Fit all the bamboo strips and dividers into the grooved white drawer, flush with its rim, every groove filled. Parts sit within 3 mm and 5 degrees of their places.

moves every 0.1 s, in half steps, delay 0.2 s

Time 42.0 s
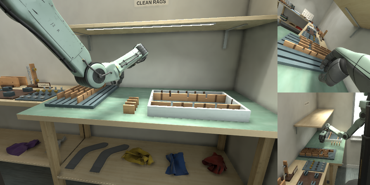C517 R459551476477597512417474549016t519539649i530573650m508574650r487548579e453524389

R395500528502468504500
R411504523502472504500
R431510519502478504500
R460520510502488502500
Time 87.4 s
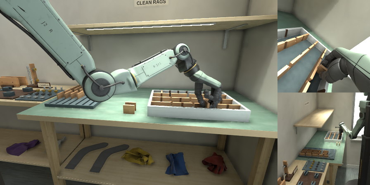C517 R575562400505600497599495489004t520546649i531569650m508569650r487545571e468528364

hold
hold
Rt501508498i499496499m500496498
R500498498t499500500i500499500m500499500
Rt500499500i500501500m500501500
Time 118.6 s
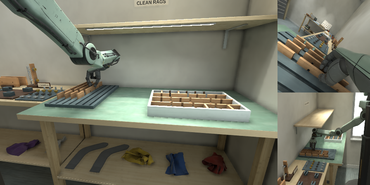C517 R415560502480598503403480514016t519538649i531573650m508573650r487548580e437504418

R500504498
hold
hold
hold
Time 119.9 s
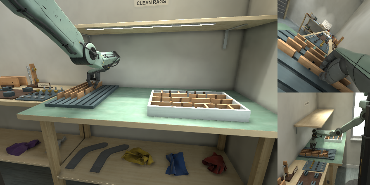C517 R415562502480598503403480514004t519543649i531566650m508567650r487548578e437504418

hold
Rr500500497
Rr500500497
hold
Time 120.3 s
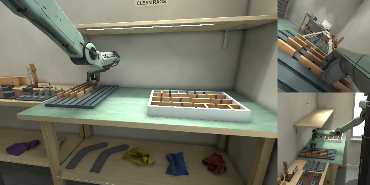C517 R415562502480598503403480514003t519544649i531566650m507566650r487548574e437504418

Rr500497498
hold
hold
hold
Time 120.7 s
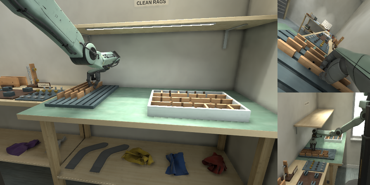C517 R415562502480598503403480514003t519544649i531566650m507566650r487547571e437504418

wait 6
R500494500
R500488500
R500482500
R500474500502500500500
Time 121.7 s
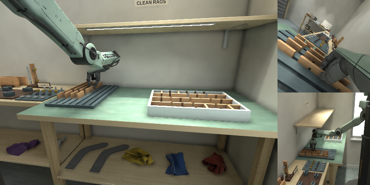C517 R415561502480598503403480514003t519544649i531566650m507566650r487546570e437504418

R500466500
R500462500
R500464500
R504466498500502500500
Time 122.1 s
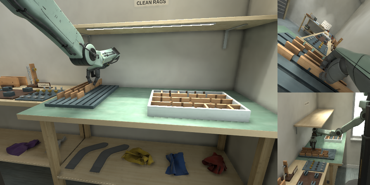C517 R415555502480598504403480514003t519544649i531566650m507567650r487546570e437505417

R522468491500512500500
R545472482498522500500
R569484471498534500500
R587494463500544498500
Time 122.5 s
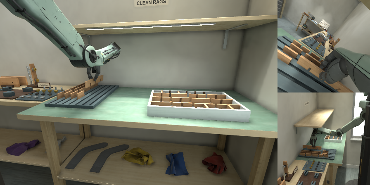C517 R418548501481598505404480520003t519544649i531566650m507567650r487546570e438507415

R600500458500552498500
R608500456498556500500
R612500454498556500500
R612500454498556498500
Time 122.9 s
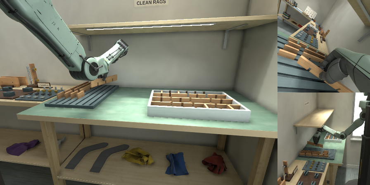C517 R438546493484598511417481553003t519544649i531566650m507567650r487546570e443519401

R612500456498556498500
R610500456498556498500
R610500456496558498500
R612500456496558498500
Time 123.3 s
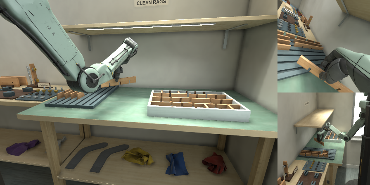C517 R464546483490598515447482583003t519544649i531566650m507567650r487546570e447528386

R614502456498556498500
R612502456498556498500
R612500458496558498500
R612500458496558498500
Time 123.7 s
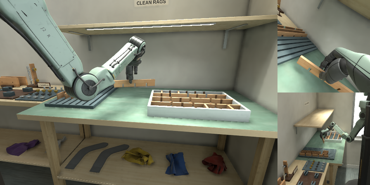C517 R489546472497599516488483598003t519544649i531566650m507566650r487546570e449532376

R612500458496558498500
R612500458498558498500
R614500458498558498500
R614502458496556498500
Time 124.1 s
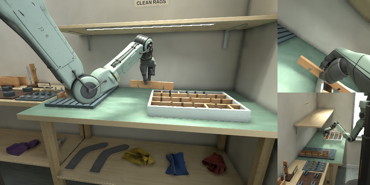C517 R514546462503599514532486594003t519544649i531566650m507567650r487546570e451533371

R614502458496556498500
R614500460496558500500
R612500460498558500500
R614498460498558498500
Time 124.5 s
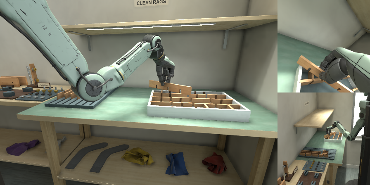C517 R539546452508599510569487571003t519544649i531566650m507567650r487546570e457531371

R614498458496558500500
R614498460496558500500
R610500462498556498500
R601500464498552498500
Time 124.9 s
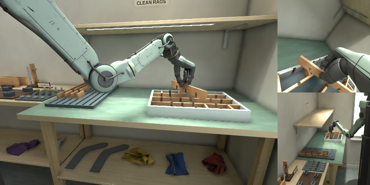C517 R564546442509599505594490534003t519544649i531566650m507567650r487546570e467524376

R587500467498544500500
R575500475498536500500
R555504482498528498500
R537508487498520498500
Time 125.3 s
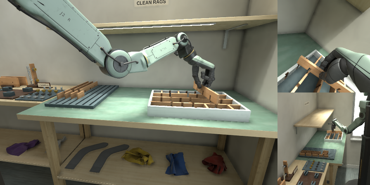C517 R586547434509600501600491497003t519544649i531566650m507567650r487546570e479512381

R520508495498510500500
hold
hold
hold
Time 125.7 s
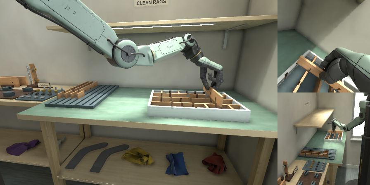C517 R593548431509600499598491485003t519544649i531566650m507567650r487546570e486504384

R502504500
R504510500498502500500
R502510500
R500508502
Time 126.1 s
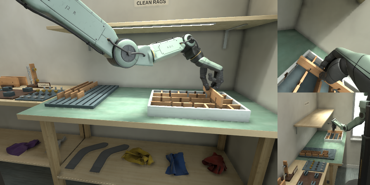C517 R593549431509600499598491485003t519544649i531566650m507567650r487546570e486504384

R500508500
R500508500
R500512500
R500512500
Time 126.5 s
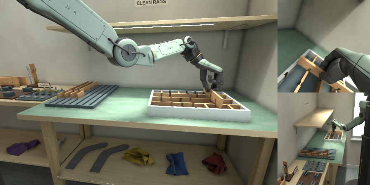C517 R593551432509600498598490484003t519544649i531566650m507566650r487546570e486503385

R500506500
hold
hold
R500508500
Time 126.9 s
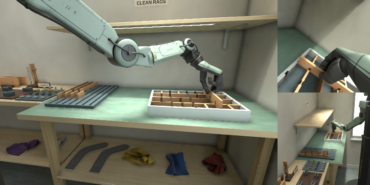C517 R594553432509600498598490484003t519544649i531566650m507566650r487546570e486503385

R500518500
R500524500
R500526500
R500524500
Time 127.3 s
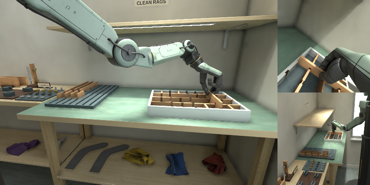C517 R594556432509600498598490484003t519544649i531566650m507566650r487546570e486503385

R498522498
R500518500
R500514500
hold
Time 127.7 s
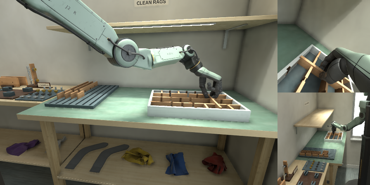C517 R593561431509600498598490484003t519544649i531566650m507566650r487546570e486503385

hold
Rt502517494i498492497m500493496
Rt501506498i499497499m500497499
R500498500t500499500i500501500m500501500
hold
Ri500501500m500501500
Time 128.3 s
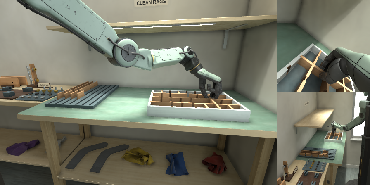C517 R594562432509600498598490484005t519543649i531566650m508567650r487546570e486503385

R500498500t500499500i500501500m500501500
R500494500t500497500i500503500m500503500
R500488500t500495499i500507499m500505499r500501503
R500470500t501497500i500505500r500501505
R496454500502498500500t501499500i500503500r500501506
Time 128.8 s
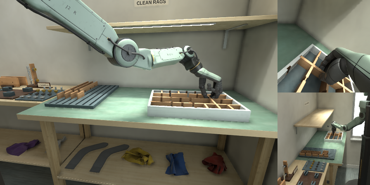C517 R594561432510600498598490484011t519540649i531569650m508570650r487546570e486503385

R474456509502488500500r500502505
R449468516500478500500t500501500r500502504
R431482525498468498500
R417494533500458498500
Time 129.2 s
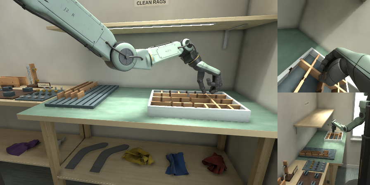C517 R590552433510600500599490490016t520538649i531574650m508574649r487547577e484506384

R403500536500454500500r500500501
R394500538500450500500
R388502542500446500500
R386502542500444500500
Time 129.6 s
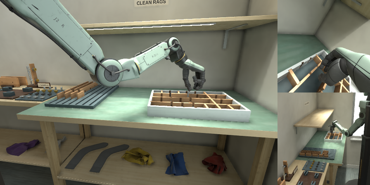C517 R570550440511599503597488522016t519538649i531574650m508574649r487548579e471520379

R386502542500444500500
R386502542502446502500
R386502542502446502500
R386502542502444502500
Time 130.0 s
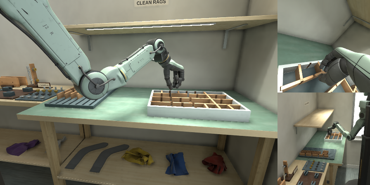C517 R546550450511599507579487559016t519538649i531574650m508574649r487548580e459529373

R386502544502444502500
R386500544502444502500
R386500542502444502500
R388502542502444502500
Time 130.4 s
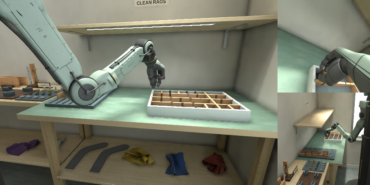C517 R520551459507599512548486586016t519538649i531574650m508574649r487548580e451534370

R388502544502446502500
R388502544502446502500
R386500544502444502500
R386500544502444502500
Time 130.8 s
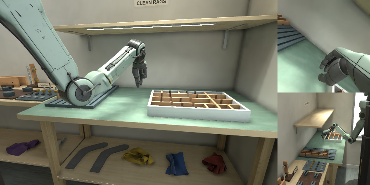C517 R495551469502599515509485598016t519538649i531574650m508574649r487548580e446535370

R388500544502446502500
R388500544502444504500
R386500544502444504500
R386500544502446504500
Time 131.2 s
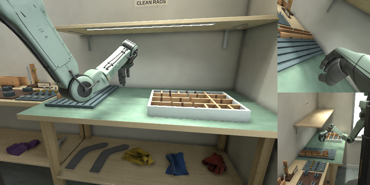C517 R470551478496599515468484593016t519538649i531574650m508574649r487548580e444533376

R386502544502446504500
R386502544502444504500
R388500546502444502500
R386498546502446502500
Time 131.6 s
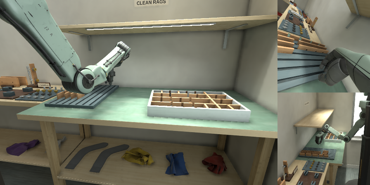C517 R445551488489598513433483572016t519538649i531574650m508574649r487548580e442529387

R388500544502448504500
R396500540500450504500
R407502536500456502500
R421506531502462502500
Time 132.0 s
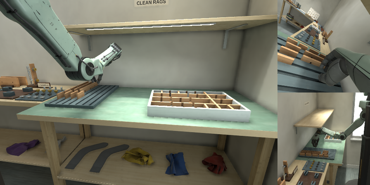C517 R421551497483598508410481539016t519538649i531574650m508574649r487548580e438519403

R443512522502474502500
R472520511500486502500
R490522504
R498512500
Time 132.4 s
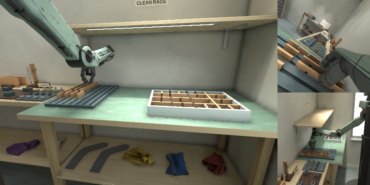C517 R405553503481598503403480515016t519538649i531574650m508574649r487548580e433507416

R500502500502500500500
hold
hold
R500512500
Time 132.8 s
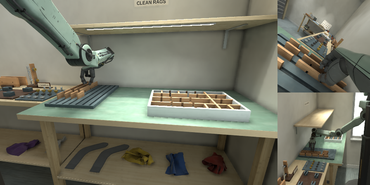C517 R405556503480598503403480514016t519538649i531574650m508574649r487548580e432505418

R500524500
R500526500
R500520500
R502514500
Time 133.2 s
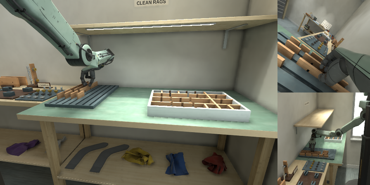C517 R405559503480598503403480514016t519538649i531574650m508574649r487548580e432505418

R502508500
hold
hold
hold
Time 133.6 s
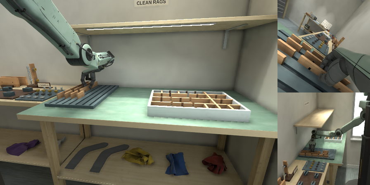C517 R405562504480598503403480514016t519538649i531574650m508574649r487548580e432505418

Rt500504500i500495500m501498501
Rt500506500i500494500m501496501
Rt500506500i500494500m500496500
Rt500506500i499493500m500494500
Rt500500499i499498500m500494500
Rt500503499i499496499m500499500
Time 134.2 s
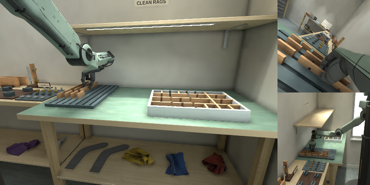C517 R405562504480598503403480514007t520543649i531569651m508570650r487548580e432505418

Rt501511496i499494497m500498497r500500499
Rt502520494i499491497m499495496r500500496
Rt503524492i498489496m499492496
Rt502522492r500500496
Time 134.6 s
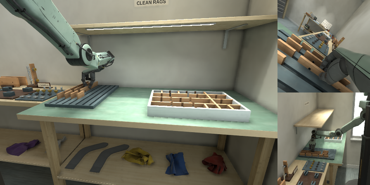C517 R405562504480598503403480514005t519543649i531567651m508568650r487548579e432505418

Ri497488495m499491496r500500497
Rr500500497
Rr500500497
Rr500501497
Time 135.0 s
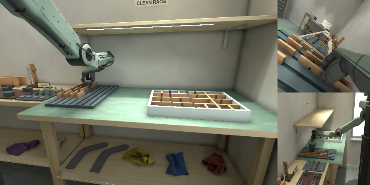C517 R405562504480598503403480514003t519545649i531567651m508568650r487548574e432505418

Rr500501497
Ri498490497r500497499
hold
hold
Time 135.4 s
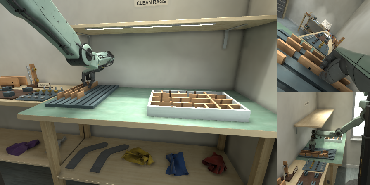C517 R405562504480598503403480514003t519545649i531567650m507568650r487549571e432505418

hold
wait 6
R500496498
R500490498
R500480500
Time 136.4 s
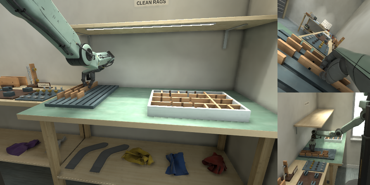C517 R405562504480598503403480514003t519545649i531567651m508568650r487546571e432505418

R500472500
R500466500
R500464500
R500464500
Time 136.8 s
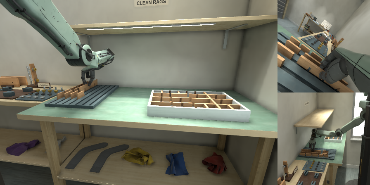C517 R405557503480598503403480514003t519545649i531567651m508568650r487546571e432506418

R502466498500502500500
R516468491500510500500
R535474483500522498500
R551484474498532498500
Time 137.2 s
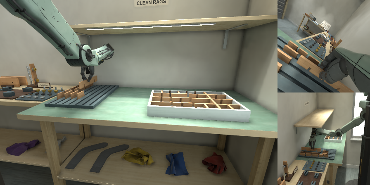C517 R405549503480598504403480516003t519545649i531567651m508568650r487546571e432506418

R561492468498540500500
R569498465500546500500
R580500461500552498500
R584500459498556498500
